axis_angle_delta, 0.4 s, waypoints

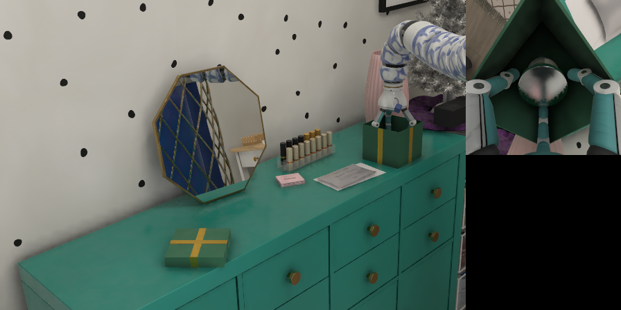R 323 -862 77, 0 0 -100, 87 -50 0, 87, tips 0 -52 146, 45 26 146, -45 26 147. Camera 683 1019 759, 8 -93 -36, -100 -6 -7

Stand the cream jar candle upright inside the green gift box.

position: 2.7 2.0 9.9; rotation: 0.28 -0.69 -0.67 2.0; gripper: 14.2; thumb: 0.0 -3.0 0.0; index: 2.6 1.5 0.0; middle: -2.9 1.6 -0.1
